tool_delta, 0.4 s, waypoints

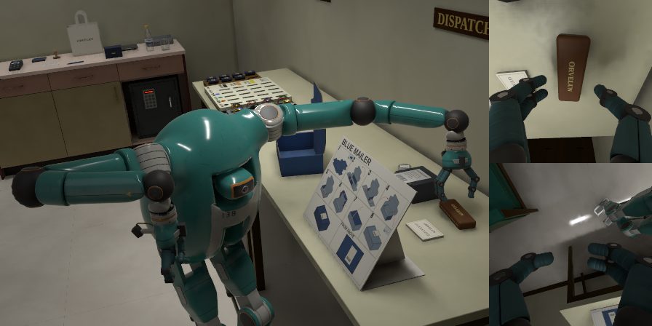R -233 727 1000, 1 100 1, 6 -1 100, 46, tips 0 -32 129, 12 31 131, -12 31 131. L 603 802 1398, 1 98 -21, 100 0 8, 72, tips 0 45 145, 12 -44 147, -12 -43 146. Base. Camera 879, -4 41 91, 100 9 0

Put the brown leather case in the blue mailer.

R500500500500500500501t500500500i500500500m500500499 L510502551500500503499t500500500i500499500m500500500
